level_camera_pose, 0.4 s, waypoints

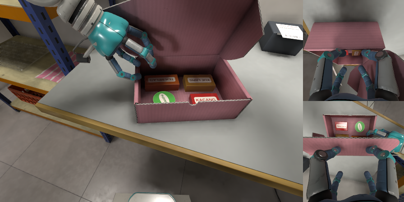R 66 34 305, 0 100 6, -75 -4 66, 84, tips 0 -47 123, 46 0 123, 0 50 123, -50 0 123. L -19 204 282, 68 73 6, -56 47 69, 54, tips 0 34 123, 32 0 123, 0 -34 123, -26 0 123. Base. Head 1 51. Camera 1090, 0 78 63, 100 0 0
R517509326500600506425496566084t500500500i500500500m500500500r500500500 L495551321568573506444547569054t500500500i500500500m500500500r500500500 B500500500 E500500

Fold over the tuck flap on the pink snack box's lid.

R517522324501599485425511565088t500497500i506500500 L495554321568573504444548567068t500514502i515500502r486500500
